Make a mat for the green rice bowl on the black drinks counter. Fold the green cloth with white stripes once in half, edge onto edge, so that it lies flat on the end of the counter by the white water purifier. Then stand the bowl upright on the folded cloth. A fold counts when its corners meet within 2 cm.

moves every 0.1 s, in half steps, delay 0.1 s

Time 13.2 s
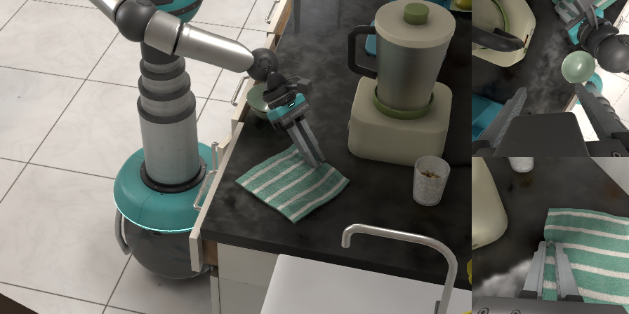C542 R542782554549573452429500429012e450719596 L543729601501600500403501476080e552670667

R496506496500500502494
hold
hold
hold
R496504496506502495500
R494500497511502491500
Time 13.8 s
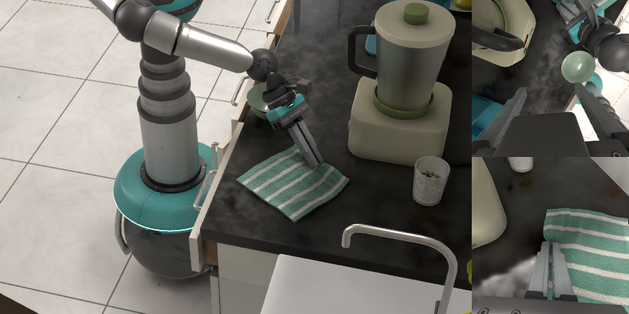C542 R542782553548573451429500429004e450719596 L543729601501600500403501476080e552670667

R493494495517504484500
R493490495520504480500
R491486493522504478500
R489486493524504476500
R489488493524502474500
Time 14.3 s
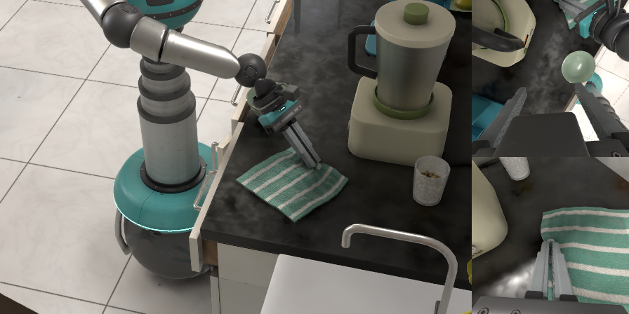C542 R540780552558572461429521433004e442720591 L543729601501600500403501476080e552670667

R489488491524502474500
R487488489524500474500
R487488487524500474500
R480488482522500474500
R472488474520500476500
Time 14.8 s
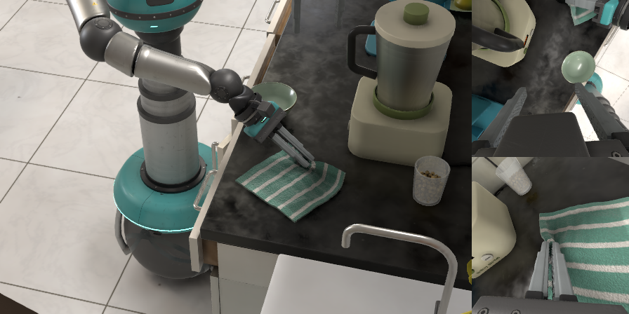C542 R537777549573563476436551442004e431726587 L543729601501600500403501476080e552670667

R457488464513500485500
R446492455505500493500
R441496451502500498500
R441506451
R446510453
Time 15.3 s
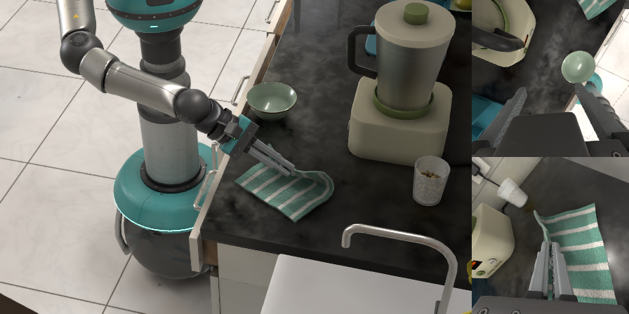C542 R525775539580556481443564449004e420732586 L543729601501600500403501476080e552670667

R450512458
R461512467
R472514476
R487510487
hold
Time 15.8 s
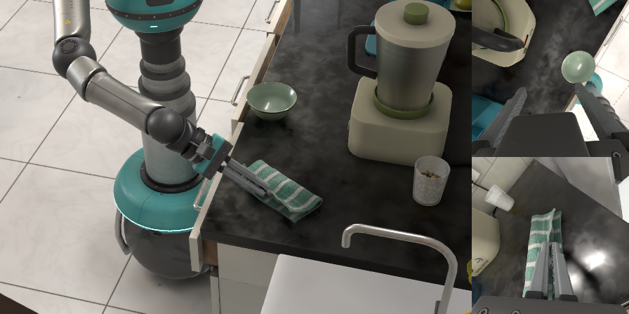C542 R513778529580556482443564449004e416736586 L543729601501600500403501476080e552670667

hold
R500500502
hold
hold
hold
